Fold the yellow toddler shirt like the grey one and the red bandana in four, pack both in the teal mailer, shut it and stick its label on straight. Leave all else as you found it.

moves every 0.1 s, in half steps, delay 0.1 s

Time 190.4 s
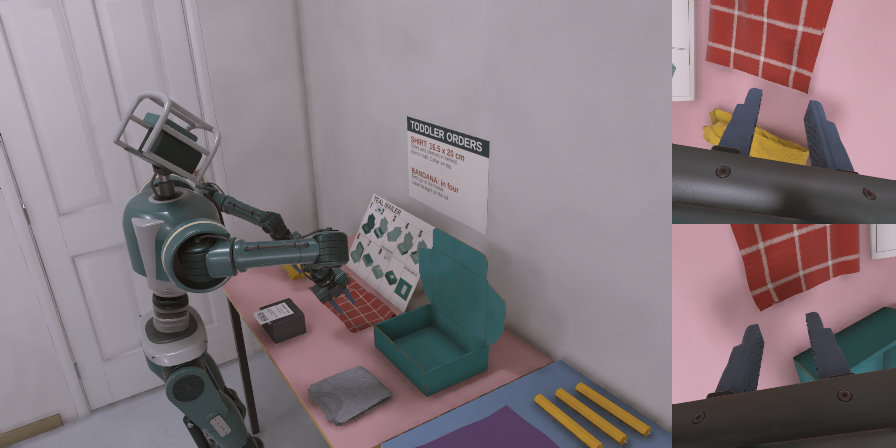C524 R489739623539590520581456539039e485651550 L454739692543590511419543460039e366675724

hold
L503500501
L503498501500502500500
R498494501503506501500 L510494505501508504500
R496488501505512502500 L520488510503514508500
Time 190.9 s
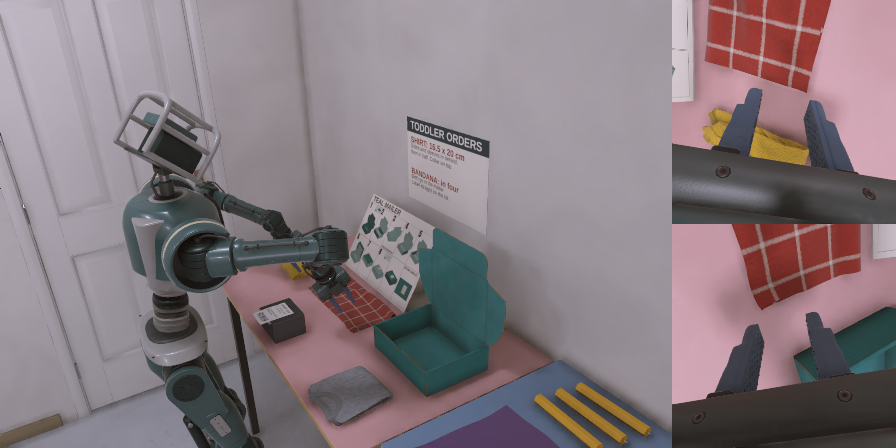C524 R489739623538591519582458539039e485649550 L454739692542590510418542461039e366674724

R495486504505514502500 L527484512503518509500
R494486506506516504500 L527484512503520509500
R493484509506516504500 L529484511503522509500
R493484509506518504503 L530484513504524511503
R491482512506518506500 L530482513506524511500
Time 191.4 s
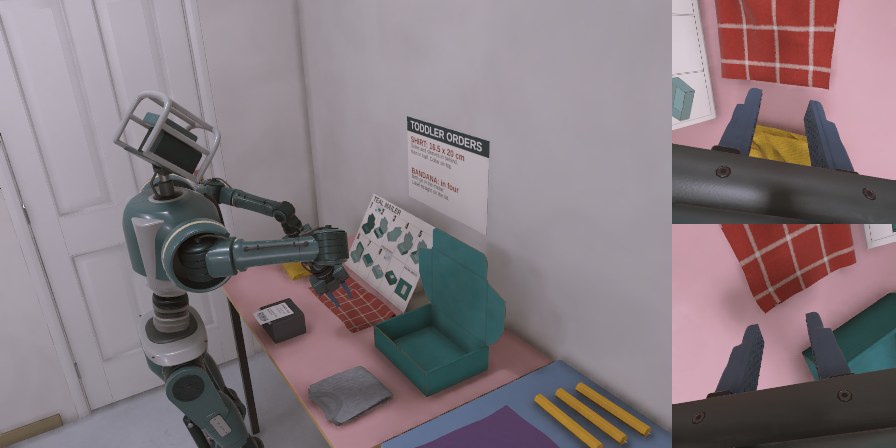C524 R487734625537591518589459522039e485649550 L462734696534594505408534481042e375671723

R492484513506520506500 L530482513506524511500
R491482516508520504500 L531484510505526513500
R490484519508520504500 L531484510505526513500
R488484521508520506500 L531482510505526513500
R488486521506522506500 L531484508505528513500
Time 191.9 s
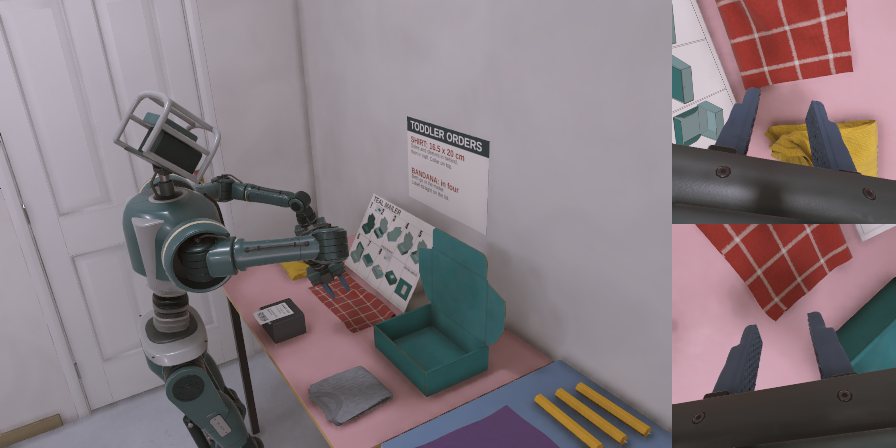C524 R484729629536592518593463502042e485649553 L471729699523597503403523506042e386668720

R488486521506522506500 L528486507507528513500
R487486524508522506503 L526486508507528513503
R488488526508522506500e497500522 L525488506505530513500
R487490528508522506500e497500527 L522488503505530513500
R487490528509524507500e497504527 L520492502504528511500
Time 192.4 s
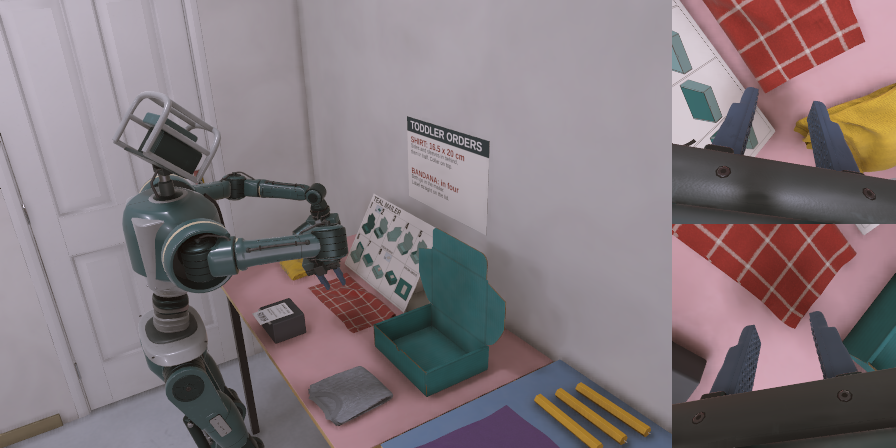C524 R481726636535592516593469480045e484650559 L478726700511599503406510534045e398665715

R487492528509526507500e497506527 L520492502503526509500
R486494533508528506500 L516494498502526506500
R485494535508528506500 L516494497501526504500
R484494538509528507500 L518492496501524504500
R484494540509528507500 L520492495499524504500
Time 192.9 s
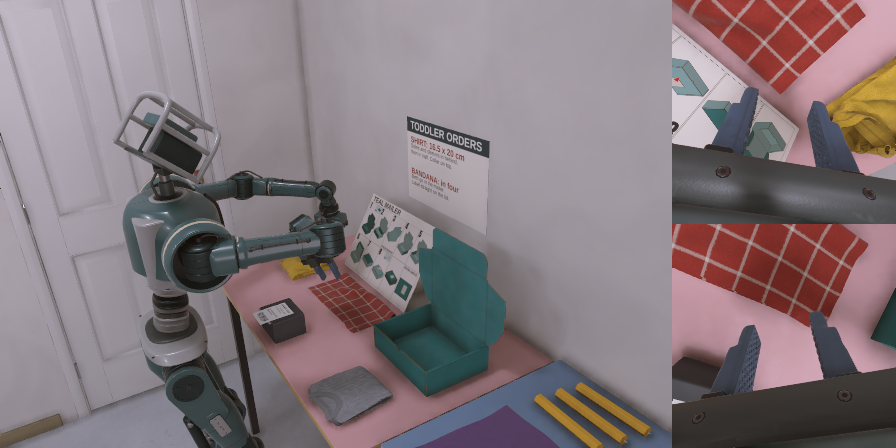C524 R477724645533593515586477454045e482652568 L483724700506600502417503556045e405663710

R484494544509528507500 L519494493499524503500
R483496546508528506500 L516496492499524503500
R483496548508528506500 L514496491499522503500
R485496548508526506500 L515496488499522503500
R485496548508524506500 L515496488501522502500
